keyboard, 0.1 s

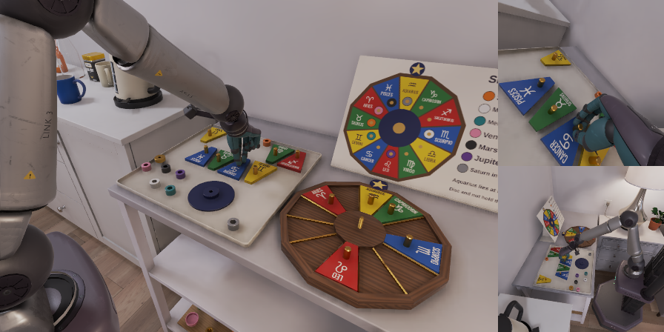R -37 430 690, 0 100 -1, 29 1 96, 4, tips 15 36 124, 23 56 126, 7 54 125, -10 40 62, -21 40 56. Base. Camera 462, -1 55 84, 100 3 0

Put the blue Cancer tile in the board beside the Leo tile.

> r4 x4 ring 0 0 -2
